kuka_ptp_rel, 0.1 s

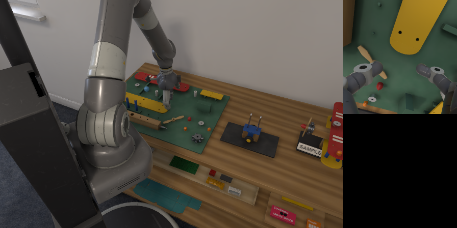R joints -50 43 -13 107 -2 38 -25, 469 315 825, 3 -8 -100, 66 75 -4, 60, tips 0 -43 167, 30 121 160, 0 41 170, -30 123 159. Torso joints 772. Base. Camera -50 -518 1636, 40 63 -67, 84 -55 -2

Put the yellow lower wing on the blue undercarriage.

PTP_REL {A1 -0.40, A2 0.30, A3 0.08, A4 -0.32, A5 2.17, A6 -0.04, A7 3.20}
GRIP(60.5)
